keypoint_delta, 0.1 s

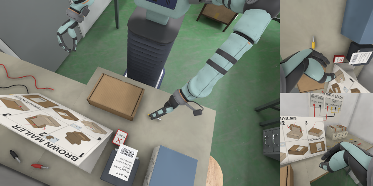R -239 496 422, 20 79 -58, -94 1 -33, 6, tips 12 30 104, 18 49 105, 4 48 105. L 108 554 160, -88 12 -46, -6 -99 -15, 28, tips 13 -19 104, 18 -60 105, 4 -60 105. Base. Camera 1552, 9 90 42, 100 -10 0

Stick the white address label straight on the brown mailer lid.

R501499501t500500500i500500499m500500500 L501499501500505501499496500t500499501i500500500m500500500 B504499500
